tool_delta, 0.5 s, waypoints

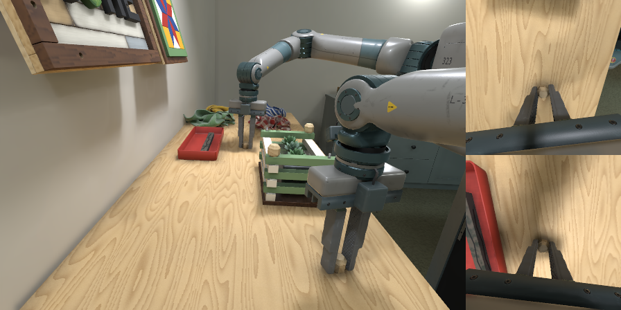R 58 311 938, 0 100 0, 96 0 -28, 25. L 181 311 341, 0 100 0, 98 0 22, 25. Base. Camera 1127, 1 35 94, 100 -3 0

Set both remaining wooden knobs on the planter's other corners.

R498501447500500481475 L502501448500500483475
